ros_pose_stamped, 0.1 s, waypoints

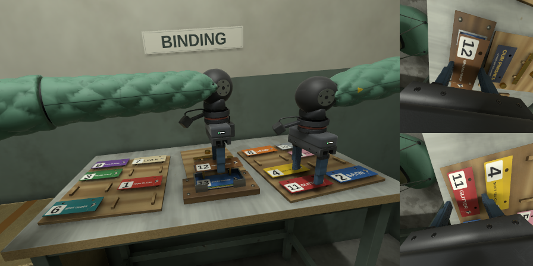R 526 -274 52, 1 0 -100, 99 -15 1, 69. L 635 -62 86, 0 0 -100, 97 -26 0, 55. Camera 201 148 331, 89 -33 -30, -37 -93 -7
right_pose: {position: {x: 0.5257, y: -0.2739, z: 0.0517}, orientation: {x: 0.758, y: 0.652, z: 0.002, w: 0.003}}
right_gripper: {position: 0.0694}
left_pose: {position: {x: 0.6353, y: -0.0621, z: 0.0861}, orientation: {x: 0.793, y: 0.609, z: 0.001, w: 0.001}}
left_gripper: {position: 0.0554}

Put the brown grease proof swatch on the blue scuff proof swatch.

right_pose: {position: {x: 0.5260, y: -0.2746, z: 0.0528}, orientation: {x: 0.759, y: 0.651, z: 0.001, w: 0.001}}
left_pose: {position: {x: 0.6351, y: -0.0620, z: 0.0860}, orientation: {x: 0.793, y: 0.609, z: 0.001, w: 0.001}}
left_gripper: {position: 0.0524}
